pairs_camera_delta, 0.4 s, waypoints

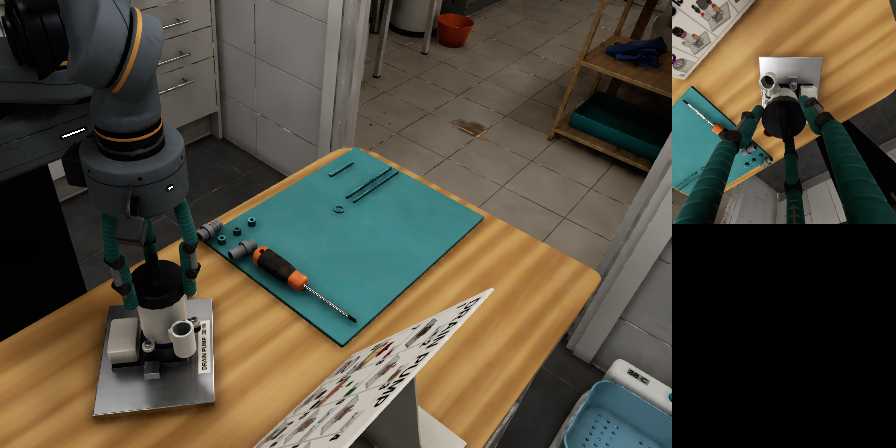R -219 69 686, -8 75 65, -59 49 -64, 64. Base. Camera 672, 8 -75 -65

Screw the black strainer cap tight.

position x=+0 y=+0 z=+0 rotation rx=+0.0 ry=-0.4 rz=-0.4 grip=+11 | base forward=+0 left=-1 turn_left=+0.0
